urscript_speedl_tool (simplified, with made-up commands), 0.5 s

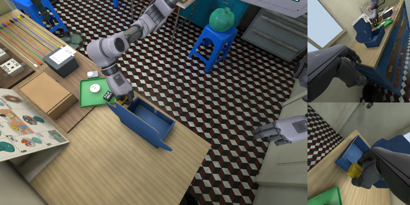R -100 597 318, -13 98 -16, 79 0 -61, 35, tips 15 20 124, 23 70 125, 5 70 125, -12 43 56, -28 40 51. L 443 532 148, -25 97 -6, 94 25 23, 45, tips 15 -17 124, 23 -77 125, 5 -77 125, -11 -40 66, -27 -38 59. Base. Camera 1506, 5 89 45, 100 -6 0

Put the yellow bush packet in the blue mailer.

right: speedl(in_tool([-0.023, 0.177, 0.053, -0.03, -0.03, -0.09]), a=5)
right: rq_move(201)
right: set_thumb([0.000, 0.000, 0.000])
right: set_index([0.000, 0.000, 0.000])
right: set_middle([0.000, 0.000, 0.000])
right: set_ring([0.000, 0.000, 0.000])
right: set_little([0.000, 0.000, 0.000])
left: speedl(in_tool([0.000, 0.000, 0.000, 0.00, 0.00, 0.00]), a=5)
left: rq_move(135)
left: set_thumb([0.000, 0.000, 0.000])
left: set_index([0.000, 0.000, 0.000])
left: set_middle([0.000, 0.000, 0.000])
left: set_ring([0.000, 0.000, 0.000])
left: set_little([0.000, 0.000, 0.000])
set_base([0.000, 0.000, 0.000])
